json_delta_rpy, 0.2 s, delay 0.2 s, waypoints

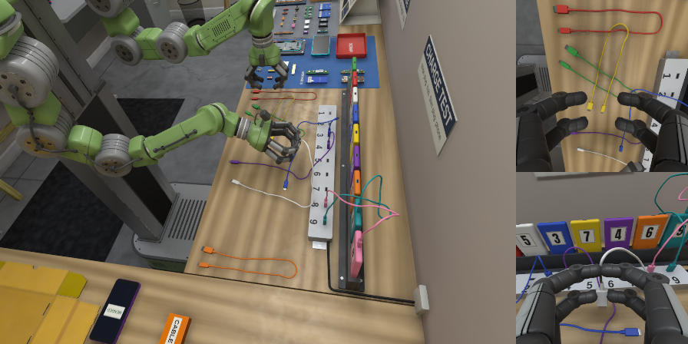R 644 -79 126, 92 -1 -39, -3 -100 -3, 0, tips 19 -7 130, 18 6 131, -18 13 130, -18 -14 130. L 524 154 159, 0 1 -100, 100 -1 0, 36, tips 19 26 131, 18 -26 131, -18 -26 131, -18 26 131. Base. Camera 714 -647 756, -21 58 -78, 98 17 -14

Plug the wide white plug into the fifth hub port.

{"right": {"position": {"x": 86.0, "y": 33.9, "z": -33.6}, "rotation": {"roll": -1.7, "pitch": -19.1, "yaw": 0.8}, "thumb": {"thumb_x": -0.1, "thumb_y": 21.4, "thumb_z": -18.8}, "index": {"index_x": 0.0, "index_y": -32.0, "index_z": -30.9}, "middle": {"middle_x": 0.0, "middle_y": -31.0, "middle_z": -25.8}, "ring": {"ring_x": 0.0, "ring_y": 31.1, "ring_z": -25.8}}, "left": {"position": {"x": 0.1, "y": 0.1, "z": -0.1}, "thumb": {"thumb_x": 0.0, "thumb_y": -0.2, "thumb_z": -0.1}, "index": {"index_x": 0.0, "index_y": -0.3, "index_z": -0.5}, "middle": {"middle_x": 0.0, "middle_y": -0.3, "middle_z": 0.1}, "ring": {"ring_x": 0.0, "ring_y": 0.3, "ring_z": 0.1}}, "base": {"forward": -0.1, "left": -0.1, "turn_left": 0.0}}
